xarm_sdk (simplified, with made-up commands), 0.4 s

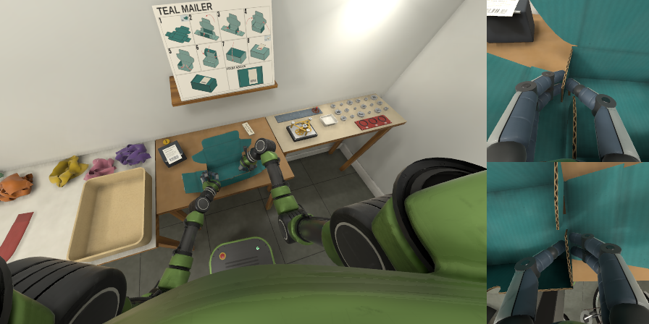R 531 -118 39, 15 2 -99, 15 -99 0, 3, tips 0 -10 145, 12 10 146, -12 11 146. L 539 97 43, 88 13 -45, 15 -99 0, 0, tips 0 3 144, 12 -11 148, -12 -12 148. Base. Camera 97 -13 851, 51 -10 -86, -19 -98 0
right.set_servo_cartesian([531.2, -118.1, 39.4, 180.0, -9.0, 8.8])
right.set_gripper_position(20)
right.move_thumb(0.0, -9.9, 145.1)
right.move_index(11.5, 9.9, 146.4)
right.move_middle(-11.5, 10.5, 146.0)
left.set_servo_cartesian([539.1, 97.1, 43.5, 179.5, -63.2, 9.0])
left.set_gripper_position(0)
left.move_thumb(0.0, 3.3, 144.2)
left.move_index(11.5, -10.7, 147.7)
left.move_middle(-11.5, -11.9, 148.1)
base.move(0.0, 0.0, 0.0)

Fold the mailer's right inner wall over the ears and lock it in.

right.set_servo_cartesian([533.8, -157.0, 111.9, 182.5, -11.6, 5.7])
right.set_gripper_position(302)
right.move_thumb(0.0, -32.1, 145.2)
right.move_index(11.5, 30.0, 146.4)
right.move_middle(-11.5, 30.1, 145.9)
left.set_servo_cartesian([540.1, 95.7, 37.6, 180.1, -63.9, 8.3])
left.move_thumb(0.0, -5.2, 140.7)
left.move_index(11.5, -0.6, 143.2)
left.move_middle(-11.5, 1.9, 143.0)
